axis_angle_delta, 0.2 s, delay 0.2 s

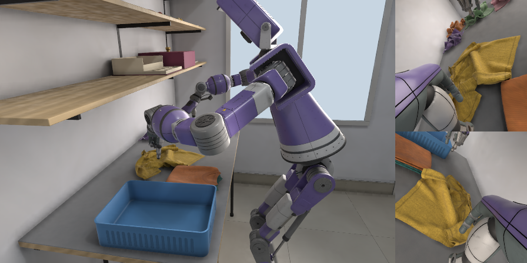R 485 -289 143, 9 0 -100, 51 86 5, 24, tips 15 19 124, 15 74 125, 7 43 75, -10 40 66. L 516 130 144, 9 0 -100, -41 91 -4, 25, tips 15 -19 124, 15 -74 126, 6 -43 74, -10 -40 66. Base. Camera 137 1072 569, 20 -93 -32, -98 -20 -3

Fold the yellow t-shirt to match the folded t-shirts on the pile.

right position: 0.0 0.1 0.0; gripper: 2.4; thumb: 0.1 0.0 0.0; index: 0.0 -0.1 0.0; middle: 0.0 0.0 0.0; ring: 0.0 0.0 0.0
left position: 0.0 0.1 0.0; gripper: 2.5; thumb: 0.0 0.0 0.0; index: 0.0 -0.1 0.0; middle: 0.0 0.0 0.0; ring: 0.0 0.0 -0.1
base: 0.1 -5.9 -0.2
